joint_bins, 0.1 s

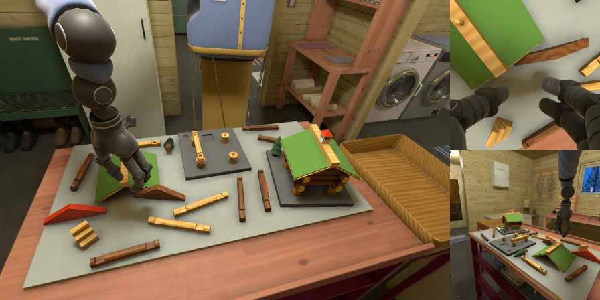R joints 100 33 -116 83 -70 11 69, 877 -260 135, -1 2 -100, 33 95 1, 40, tips 0 -32 176, 15 30 178, -15 30 178. Torso joints 817. Base. Camera 1296 -7 617, -76 1 -65, -2 100 5

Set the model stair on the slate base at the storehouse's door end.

126 125 128 114 126 131 130 66 128 128 128 128 128 128 128 128 128 128 128 128 128
